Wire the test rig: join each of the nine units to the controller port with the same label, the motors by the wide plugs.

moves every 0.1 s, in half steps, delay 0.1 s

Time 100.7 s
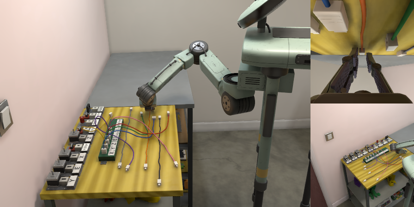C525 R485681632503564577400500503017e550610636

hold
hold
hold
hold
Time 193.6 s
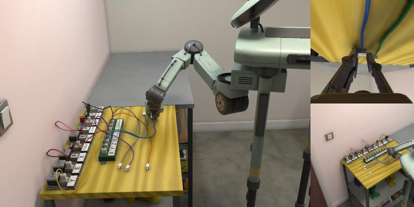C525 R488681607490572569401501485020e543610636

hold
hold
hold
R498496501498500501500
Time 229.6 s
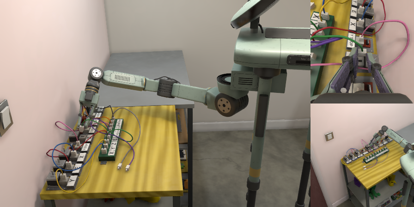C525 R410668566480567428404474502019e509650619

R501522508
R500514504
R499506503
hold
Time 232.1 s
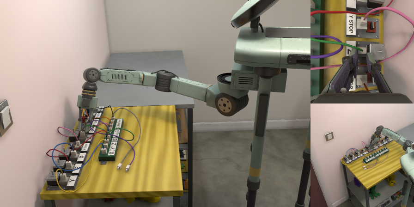C525 R410673567482590460402481502019e506639616

R497514499514502499500
R497520499e499490496
R498524501
R497528503493502499500
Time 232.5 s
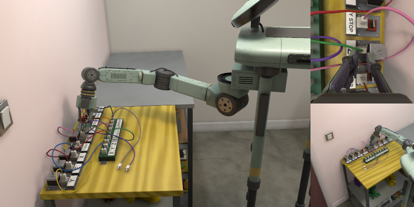C525 R410673566482592466402481502019e505636614

R499532507482502499500
R498530505486500497500
R498528501499500496500
R496524495509502496500
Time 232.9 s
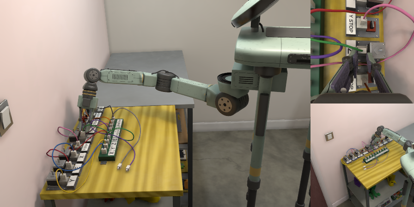C525 R410674568481588456402481504019e506640616

R495524493514500497500
R496524495512500497500
hold
hold
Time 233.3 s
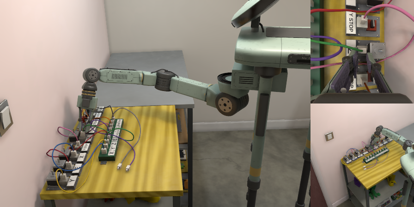C525 R410674567481590461402481503019e505638615

R497512497
R499502498503500497510
R499500498504500499504
R499500498502500499500
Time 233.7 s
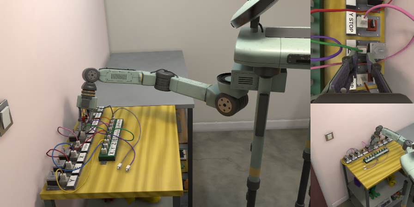C525 R410674567482591462402482503021e505638615

hold
R500498500
R501492502
R501488502502500499500
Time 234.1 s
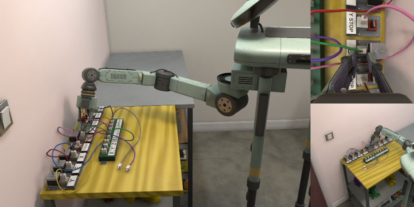C525 R410673567483591463402482502023e505638614

R500488496511502496500
R498492490522502489485
R497494486534502482500
R497496488541504479500e454448411
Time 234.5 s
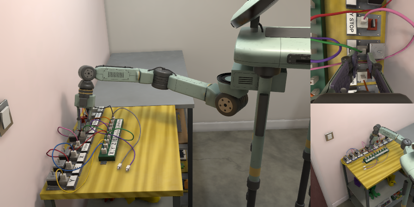C525 R409671566488596474401488502019e502633610

R498496490538504483500
R498496494532504487500
R499500498517502493500
R499500498506500498500
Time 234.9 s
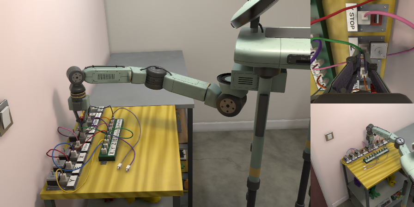C525 R409670564499600499400499503006e495625593

R500504500
R498508501
R496510500
R496508500
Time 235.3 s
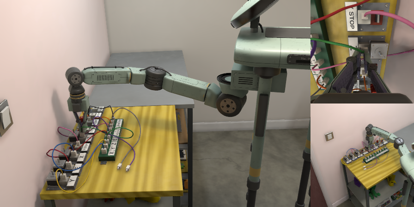C525 R409671564500600500400500503006e494625592

R496510500
R494516500
R496522500
R496528500
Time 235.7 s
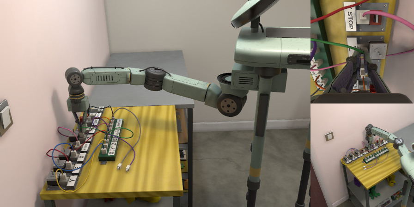C525 R408671564500600500400500503006e493626590

R496534500
R496538500
R497532499
hold
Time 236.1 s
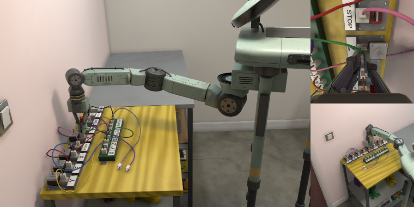C525 R408673565499600500400499503006e493627591

hold
R498514494
R498498494501500497516
R498494494
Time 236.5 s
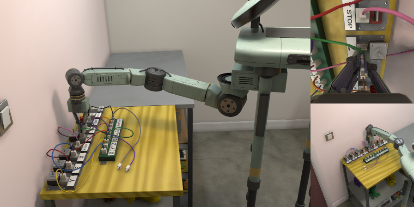C525 R408673565500600500400500503006e493627591

R499494498
R500494500
hold
hold
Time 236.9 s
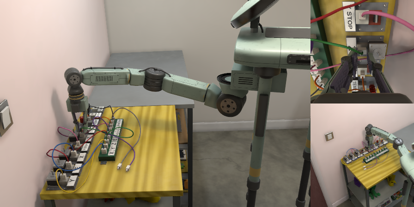C525 R408671564500600500400500503022e493626590

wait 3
B499497500
B498490499
B496481498
R501500504498500501500 B494476498
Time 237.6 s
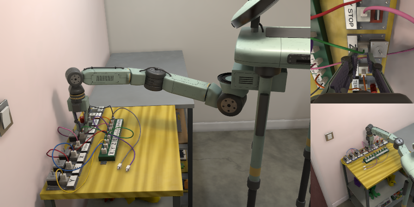C525 R409672567500600500400500503022e494626591

B494477498
B496484499
hold
hold
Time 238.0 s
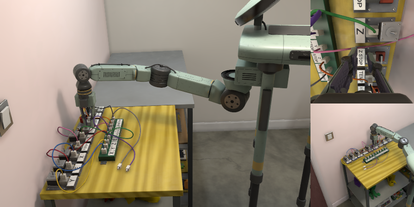C525 R414671576499600499400500503022e500626601

hold
hold
hold
hold
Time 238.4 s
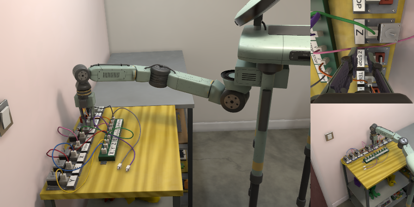C525 R414671575500600500400500503022e499626600

R500488500
R500474500
R500452500
R501438497500502500500
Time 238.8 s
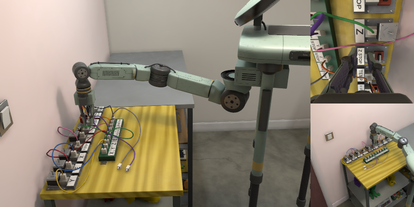C525 R414668575500600500400500503022e499625600

R507436491502510499500
R514444481506518498500
R521460466509530496500
R528478456512542497500e502478484
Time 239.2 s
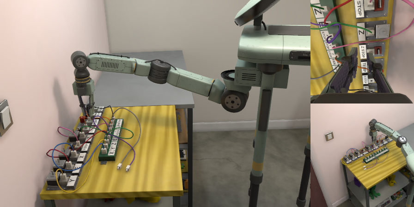C525 R416654572501600502401500513022e499619595

R532488450512546497500e504480488
R531490455511546495500
R523494467509534496500
R513498479506522498500
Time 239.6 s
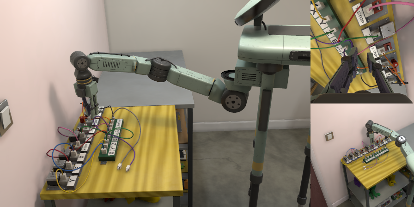C525 R422652562505599510411500545022e499615591

R506500489
hold
R500500500500500500500
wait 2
B498499501
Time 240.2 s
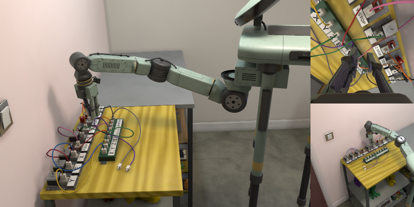C525 R424651560506599511414499551022e499615589

B496497502
hold
hold
R498502501
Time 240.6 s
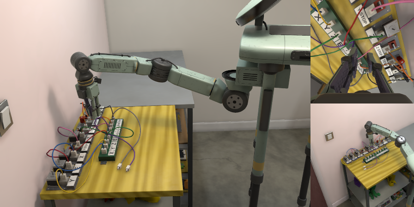C525 R425651560506599511414499551022e500615589

hold
hold
hold
hold
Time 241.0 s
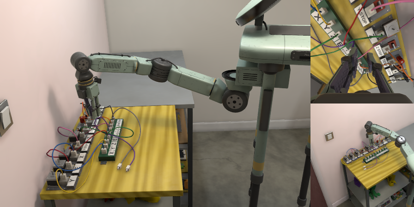C525 R425651560506599511414499551022e500615589

hold
R505496496502506499500
R509492490503516497500
R514486481505528496500
R522482474508538493500e498486462
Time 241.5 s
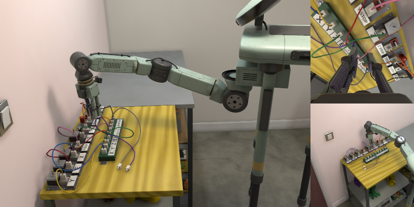C525 R426650558509599512419500558022e500614588

R528482467509548490500e501470450
R531482464510554487500e510460440
R531486464508556488500e508462439
R533490463507558486500e512468439
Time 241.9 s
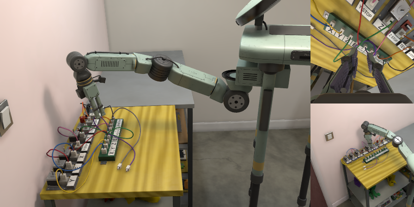C525 R432646551521597514446500584022e501609578

R531494466505558485500e511478448
R531496466503558486500e508482460
R532502468502556484500e508488482
R532504468500558485500e504490511
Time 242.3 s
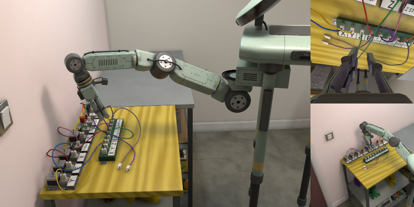C525 R439645543535593504487500599022e503603567

R532502468498558484500e502494538
R535502469496558484528e502494559
R535502469496558484500e508494574
R535502469494558485500e514494583
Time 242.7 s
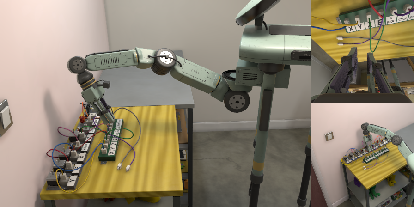C525 R447646536544589486530500595025e504601573

R535502469490558487500e520494591
R537500468488558487500e525500600
R537500468488558487500e531506604
R537500468487558490500e536512606
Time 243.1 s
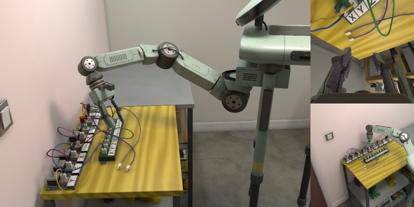C525 R454646529541583462568500573050e508600592

R539500467485558491500e541518606
R537502470484558493500e543526601
R537510470485556495500e545536596
R537522470483556496500e543546590
